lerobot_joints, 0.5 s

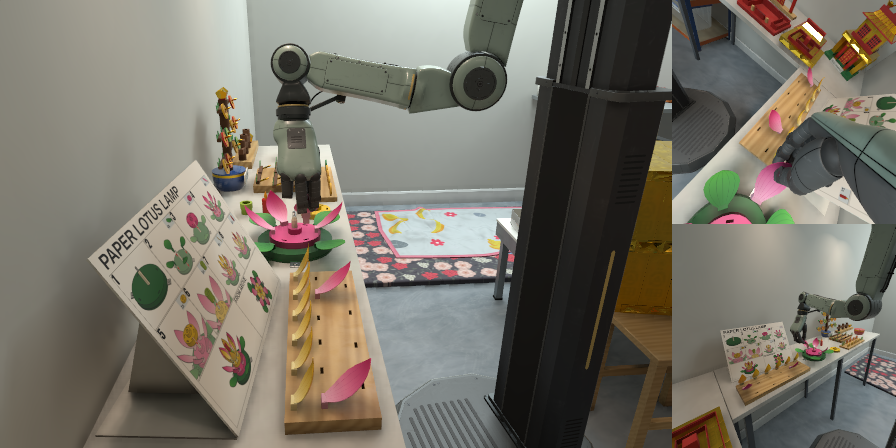R joints 15 2 99 16 -103 -97, 446 -65 172, -3 -35 -94, 8 93 -35, 0, tips 19 49 148, 31 65 149, 8 65 150, -14 51 67. Torso joints 834. Base. Camera 572 877 517, -18 -91 -38, -98 20 0
{"j1.pos": 14.7, "j2.pos": 2.2, "j3.pos": 98.5, "j4.pos": 16.5, "j5.pos": -103.0, "j6.pos": -96.6, "grip.pos": 0, "thumb_x.pos": 19.5, "thumb_y.pos": 49.1, "thumb_z.pos": 148.2, "index_x.pos": 30.6, "index_y.pos": 64.9, "index_z.pos": 149.3, "middle_x.pos": 7.9, "middle_y.pos": 65.0, "middle_z.pos": 149.7, "ring_x.pos": -13.9, "ring_y.pos": 51.1, "ring_z.pos": 67.3, "t1.pos": 834.5, "forward.pos": 0.0, "left.pos": 0.0, "turn_left.pos": 0.0}

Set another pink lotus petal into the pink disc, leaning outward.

{"j1.pos": 23.3, "j2.pos": 12.4, "j3.pos": 77.7, "j4.pos": 18.2, "j5.pos": -86.6, "j6.pos": -78.2, "grip.pos": 0, "thumb_x.pos": 20.4, "thumb_y.pos": 56.2, "thumb_z.pos": 146.3, "index_x.pos": 29.9, "index_y.pos": 61.9, "index_z.pos": 148.5, "middle_x.pos": 7.7, "middle_y.pos": 61.7, "middle_z.pos": 148.3, "ring_x.pos": -13.9, "ring_y.pos": 51.2, "ring_z.pos": 67.3, "t1.pos": 834.5, "forward.pos": -0.1, "left.pos": 0.0, "turn_left.pos": 0.0}
